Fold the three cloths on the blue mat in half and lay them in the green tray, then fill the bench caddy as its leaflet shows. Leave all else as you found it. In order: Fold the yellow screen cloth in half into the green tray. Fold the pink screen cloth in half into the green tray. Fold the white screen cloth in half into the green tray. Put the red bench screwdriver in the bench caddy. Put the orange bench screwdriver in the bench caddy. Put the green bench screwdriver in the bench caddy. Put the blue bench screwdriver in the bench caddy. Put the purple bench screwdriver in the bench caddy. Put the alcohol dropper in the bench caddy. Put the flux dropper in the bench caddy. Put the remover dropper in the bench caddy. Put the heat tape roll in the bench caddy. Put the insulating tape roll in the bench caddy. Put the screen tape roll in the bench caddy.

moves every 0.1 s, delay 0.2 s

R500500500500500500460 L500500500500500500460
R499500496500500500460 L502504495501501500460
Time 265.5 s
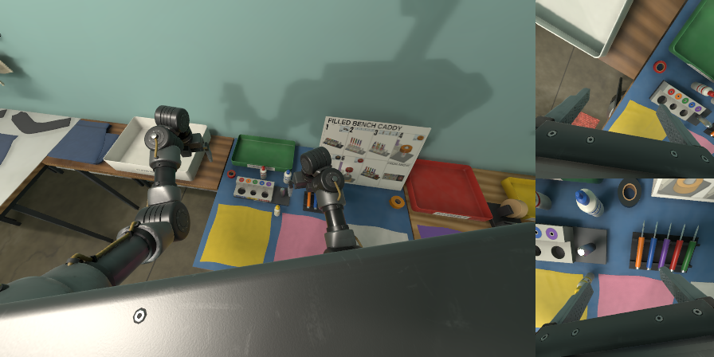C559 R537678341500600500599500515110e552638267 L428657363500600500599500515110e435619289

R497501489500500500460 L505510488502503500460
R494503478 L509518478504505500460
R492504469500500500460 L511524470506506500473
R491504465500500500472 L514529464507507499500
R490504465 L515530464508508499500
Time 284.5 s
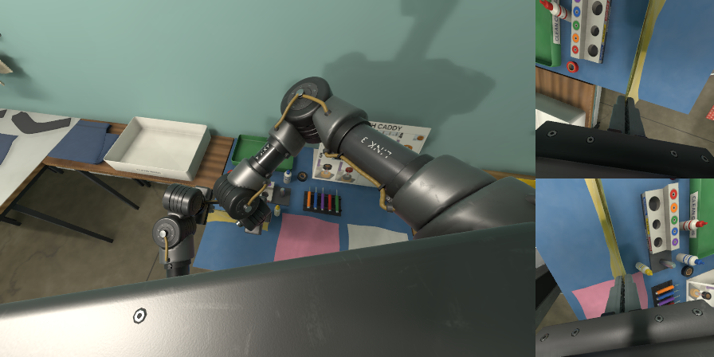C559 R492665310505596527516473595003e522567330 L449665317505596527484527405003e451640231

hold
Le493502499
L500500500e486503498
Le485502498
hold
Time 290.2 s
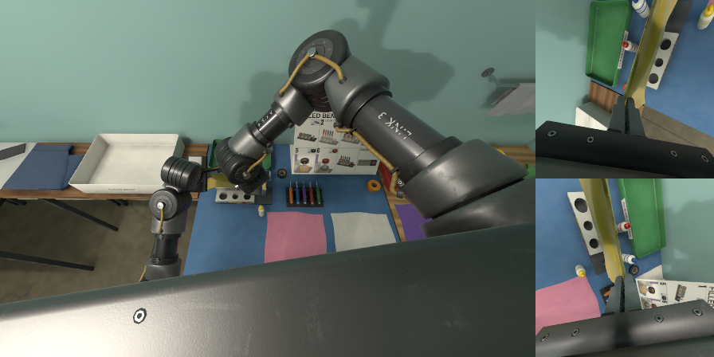C559 R489650346501585553500447585003e526549335 L446650348501584554499554416003e434638253

R498496535505500500500e512506505 L498497534504500500500
R498497535504500500500e516511506 L498497535504500500500
R498498536504500500500e514510505 L498498535504500500500
R500500535503500500500 L499499534503500500500
R499499535503500501500 L499499534503500500500
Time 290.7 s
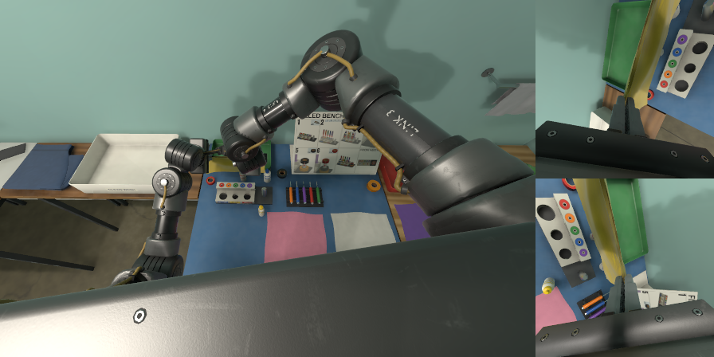C559 R488648363501581559500441581003e531551336 L444648365501581559499559419003e431635263

R499500535503500501500 L499500534503500500500
R499500535503500500500e506510501 L499500534503500500500
R499501535503500500500e506511501 L499500534503500500500
R500501535503500500500 L500500534503500500500
R500500535503500500500 L499500534503500500500
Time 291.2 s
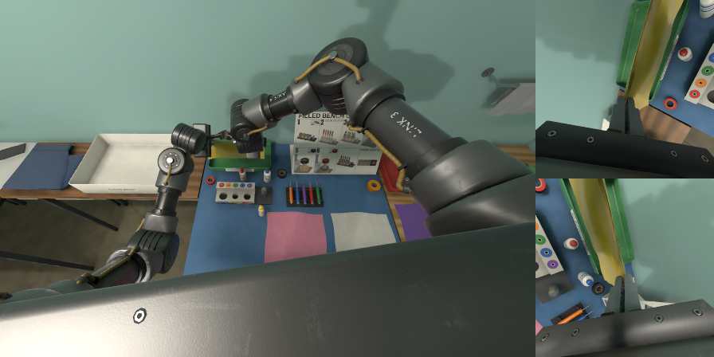C559 R487648381501578563501437578003e535554338 L444648383501578563499563422003e428628276

R499500534503499500500 L500500534503500500500
R498499534503499500500e499513498 L499499534503500500500
R499500535503500500500e495515496 L499499534
R499501536503500500500e491516494 L499500534502500500500
R499500535503500500500e488516492 L500500534503500500500
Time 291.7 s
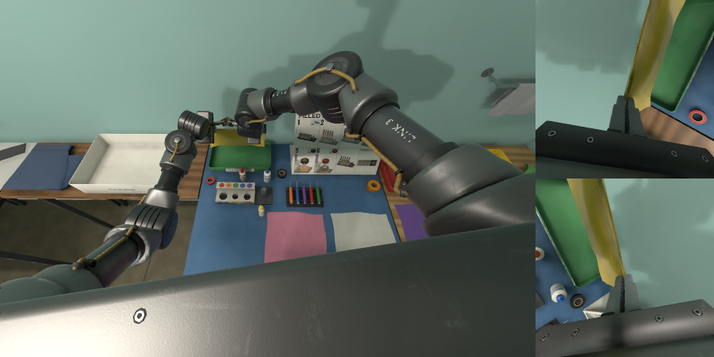C559 R487648399501575566500434575003e534559337 L443648400501575567499567425003e428619289

R499501535503500500500e483522489 L500500535503500500500
R498500533503500500500 L499499533503500500500
R497499528503500501500 L499499527
R495496520503499501500e470523478 L499500518502500500500
R499499510501500500500e478517482 L500499510
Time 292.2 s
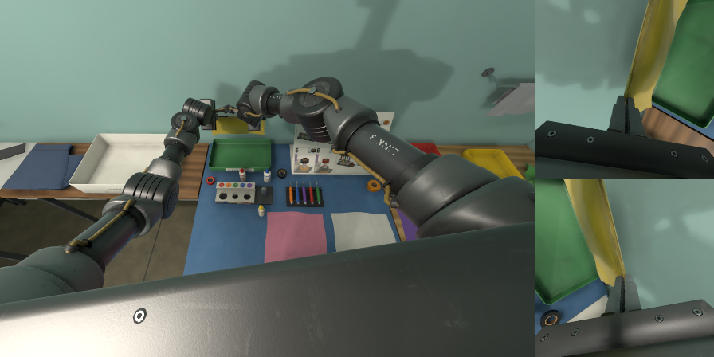C559 R487648418501572569500431572003e526569331 L443648418501572570499570428003e431604303

Re489509490
hold
R500500500
R500501500501500500500
hold
